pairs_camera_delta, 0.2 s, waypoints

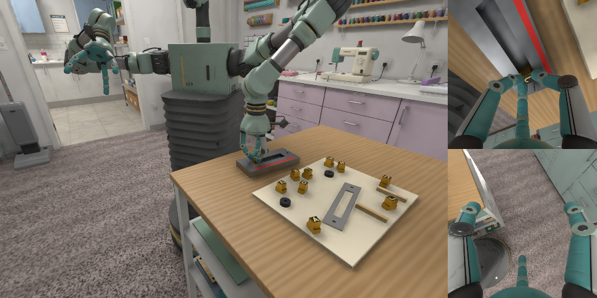R -429 -241 735, 9 95 -29, -92 19 34, 142, tips 0 -82 147, 71 41 147, -71 41 147. L 102 22 737, 2 90 44, 46 39 -80, 9, tips 0 25 146, 4 -2 146, -6 -3 146. Base. Camera 1166, -1 -90 -43

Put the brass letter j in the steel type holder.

R: position x=+0 y=+0 z=+0 | L: position x=+0 y=+0 z=-1 rotation rx=+0.0 ry=+0.0 rz=+0.1 grip=-3 thumb thumb_x=+0 thumb_y=+1 thumb_z=+0 index index_x=+0 index_y=-1 index_z=+0 middle middle_x=+0 middle_y=-1 middle_z=+0 | base forward=+0 left=+0 turn_left=+0.0
